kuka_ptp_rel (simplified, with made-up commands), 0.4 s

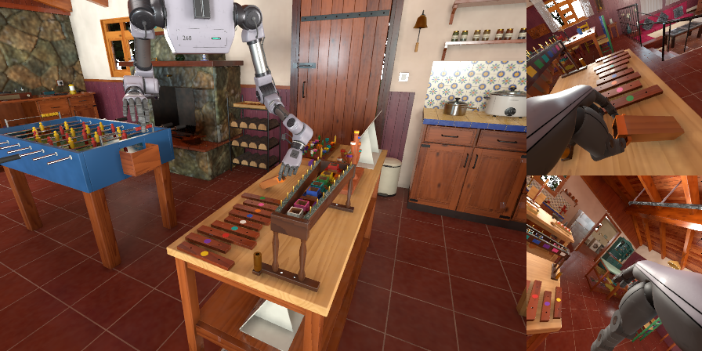R joints -43 6 139 0 -29 0, 329 -279 369, 50 -3 -87, 87 9 49, 96, tips 15 -12 123, 26 105 124, 5 106 125, -16 106 122, -40 102 103. L joints -9 16 82 54 -60 -53, 325 272 81, -19 -17 -97, -76 65 4, 17, tips 14 -25 124, 23 -70 125, 5 -44 67, -11 -41 60, -27 -38 55. Torso joints 711. Base. Camera 1394 -246 574, -86 34 -38, 37 93 -1

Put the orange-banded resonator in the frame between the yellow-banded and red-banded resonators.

R: PTP_REL {A1 -0.03, A2 0.07, A3 0.00, A4 -0.06, A5 0.03, A6 0.11}
L: PTP_REL {A1 -4.19, A2 2.88, A3 12.91, A4 -1.22, A5 -4.26, A6 8.86}
L: GRIP(1.9)
